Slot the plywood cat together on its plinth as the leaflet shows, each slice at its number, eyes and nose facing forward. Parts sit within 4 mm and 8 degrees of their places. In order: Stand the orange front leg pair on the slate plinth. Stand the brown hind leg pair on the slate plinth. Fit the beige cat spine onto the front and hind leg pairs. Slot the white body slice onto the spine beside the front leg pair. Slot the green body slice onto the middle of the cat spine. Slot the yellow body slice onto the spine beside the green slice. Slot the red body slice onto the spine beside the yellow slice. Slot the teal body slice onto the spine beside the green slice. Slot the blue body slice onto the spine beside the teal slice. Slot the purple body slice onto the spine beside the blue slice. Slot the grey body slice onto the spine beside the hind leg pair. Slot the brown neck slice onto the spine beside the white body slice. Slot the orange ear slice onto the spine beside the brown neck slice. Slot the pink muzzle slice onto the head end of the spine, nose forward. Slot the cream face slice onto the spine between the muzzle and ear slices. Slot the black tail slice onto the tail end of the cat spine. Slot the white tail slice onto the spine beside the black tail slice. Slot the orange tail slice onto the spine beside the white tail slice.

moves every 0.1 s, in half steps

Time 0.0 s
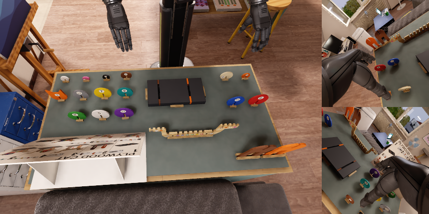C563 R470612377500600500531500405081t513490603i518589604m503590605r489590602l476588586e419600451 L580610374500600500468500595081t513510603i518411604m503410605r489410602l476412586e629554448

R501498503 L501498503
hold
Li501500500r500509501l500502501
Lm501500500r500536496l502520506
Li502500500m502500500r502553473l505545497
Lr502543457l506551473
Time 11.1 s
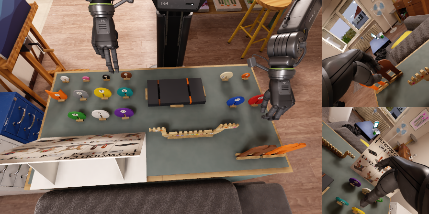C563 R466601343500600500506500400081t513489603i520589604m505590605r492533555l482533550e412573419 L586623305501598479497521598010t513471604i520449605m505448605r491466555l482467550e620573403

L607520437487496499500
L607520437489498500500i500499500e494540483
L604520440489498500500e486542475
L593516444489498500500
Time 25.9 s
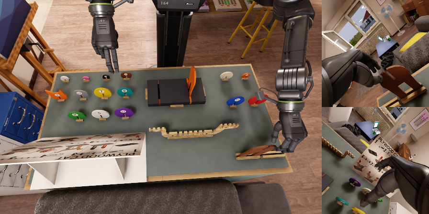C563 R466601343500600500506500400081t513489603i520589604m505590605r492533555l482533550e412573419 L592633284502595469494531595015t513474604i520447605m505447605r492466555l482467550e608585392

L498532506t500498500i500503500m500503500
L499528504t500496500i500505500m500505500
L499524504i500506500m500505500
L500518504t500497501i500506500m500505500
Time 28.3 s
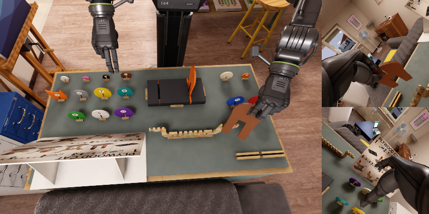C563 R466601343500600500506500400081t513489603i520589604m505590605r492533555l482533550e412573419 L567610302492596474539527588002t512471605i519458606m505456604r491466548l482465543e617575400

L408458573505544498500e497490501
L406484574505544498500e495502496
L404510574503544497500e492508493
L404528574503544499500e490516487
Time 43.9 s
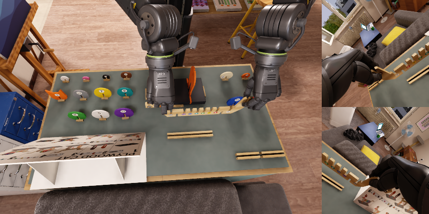C563 R504603303500600505506505400002t513533604i520547606m505547605r491535547l482535543e462544387 L561604306500600505494495600002t512469604i519455605m506455605r491464547l482465542e599535389

R494498519 L497498518
R491498533 L493498534
R484498556498500499500 L486498557498498499500e530492512
R478496577 L479496575e537494515
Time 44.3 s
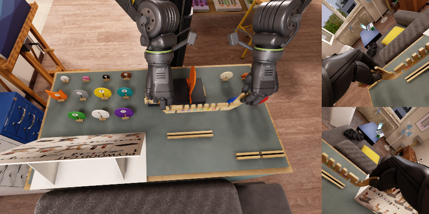C563 R504603306500600505506505400002t513533604i520547606m505547605r491535547l482535543e456542388 L560604309500600505494495600002t512469604i519455605m506455605r491464547l482465542e602533390

R473496601496500499500 L472496597496500500500e540488518
R469498617 L468496612e537480521
R468498625496500499500 L466498622496500500500e530478521
R467498627497500501500 L465498626e523480518
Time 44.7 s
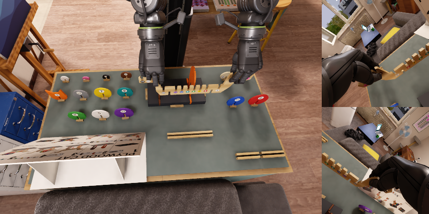C563 R498602326500600501506501400002t512533604i520547606m505547605r491535547l482535543e439535394 L554604329500600501494499600002t512469604i519455605m506455605r491464547l482465542e610530394

R468500623497500501500 L466498624498500499500
R468500619498500499500 L468500619498500499500
R474504604498500499500 L472504603498500499500
R479508586 L478508584498500499500
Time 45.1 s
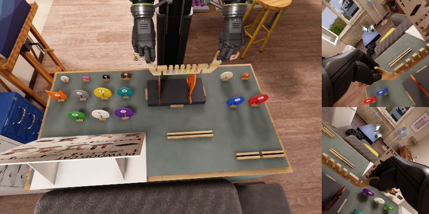C563 R492602347501600498505498400002t512533604i520546606m505547605r491535547l482535543e426534402 L549604350500600499494501600002t512469604i519455605m506455605r491464547l482465542e613528396

R487516559 L483516558
R492524538 L489524539e488506491
R496528522t502512496m499494497r500501500 L496528522
R499528513500500500500 L497526512
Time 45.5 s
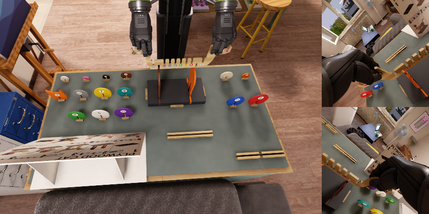C563 R490606355500600499505499400002t512533604i520546606m505547605r491535547l482535543e422536405 L546608358501600498494502600002t512469604i519455605m506455605r491464547l482465542e611529395

R501518507 L500518506
hold
hold
hold
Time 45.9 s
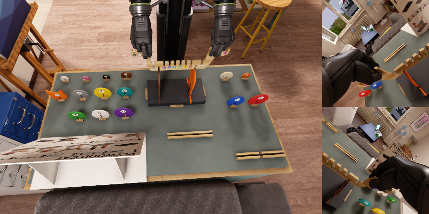C563 R490609356500600498505498400002t512532604i520546606m504547605r491536547l482535543e422538405 L546610358501600499494501600002t512469604i519455605m506455605r491464547l482465542e611531394

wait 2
Lt502489497
R502498501 L500500500
R502498501
hold
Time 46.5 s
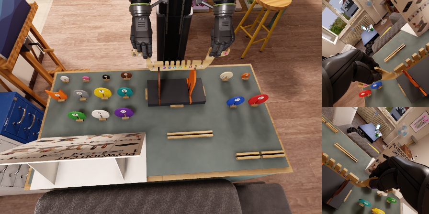C563 R490609355500600498505498400002t512532604i520546606m504547605r491536547l482535543e422538405 L546610358501600499494501600002t512469605i519455605m506455605r491464547l482465542e611531394

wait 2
R502500501502500501500
R503502499 L500500500502500501500
R503506499 L501506498
R502510501 L502510501
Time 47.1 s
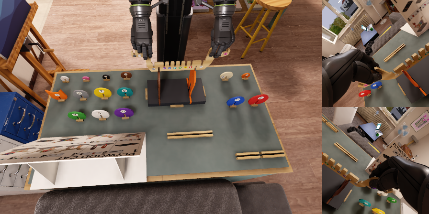C563 R490609355500600499505499400002t512532604i520546606m504547605r491536547l482535543e423538404 L546611358500600499494501600002t512469605i519455605m506455605r491464547l482465542e611531394

R501512503 L501512503
R501512503 L500512504
R500512504 L499512502
R501512503 L499512502
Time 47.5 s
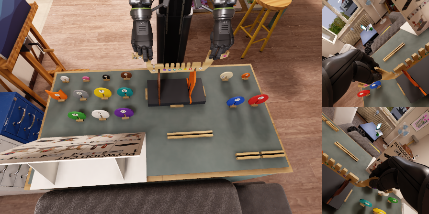C563 R490612355500600499505499400002t512532604i520546606m504547605r491536547l482535543e423539404 L546613358500600500494500600002t512469605i519455605m506455605r491464547l482465542e611533394

R501512503 L499512502
R501512503e507500494 L501512503
R501512503e507500494 L501512503
R501512503e506504496 L501512503
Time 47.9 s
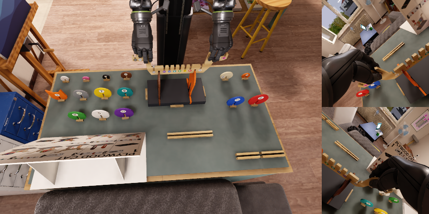C563 R490614355500600499505499400002t512532604i520546606m504546605r491536547l482535543e423540403 L546616358500600500494500600002t512469605i519455605m506455605r491464547l482465542e610534393

R501512503 L499512502
R501512503 L499512502
R501510503 L499510502
R501512503 L499512504
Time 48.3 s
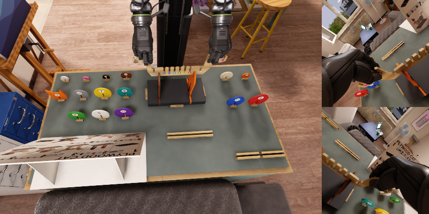C563 R490617355500600499505499400002t512532604i520546606m504546605r491536547l482535543e424542403 L546618358500600500494500600002t512469605i519455605m506455605r491464547l482465542e610536393

R501512503 L500512504
R501512503 L500514504e491504494
R501512503 L499512502
R499512502 L499512502
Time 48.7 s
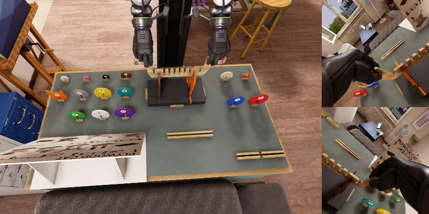C563 R491619355500600499505499400002t512532604i520546606m504547605r491536547l482535543e424543402 L547621358500600500494500600002t512469605i519455605m506455605r491464547l482465542e609537392

R500514504 L499512502
R500512504 L501512503
R501512503 L501512503
R501512503 L501512503
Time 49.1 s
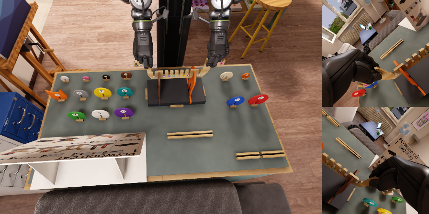C563 R490622355500600499505499400002t512532604i520546606m504546605r491536547l482535543e424545402 L546623358500600500494500600002t512469605i519455605m506455605r491464547l482465542e609539392

R501512503 L499512502
R501512503 L499512502
R501512503 L499512502
R501512503 L501512503
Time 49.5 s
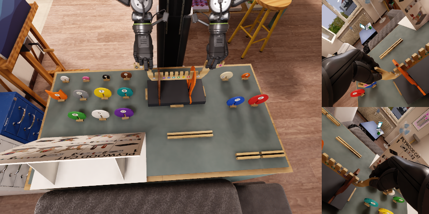C563 R490624355500600499505499400002t512532604i520546606m504546605r491536547l482535543e425546402 L546626358500600500494500600002t512469605i519455605m506455605r491464547l482465542e608541391

R501512503 L501512503
R501512503 L501512503
Ri499492497m500495498
hold
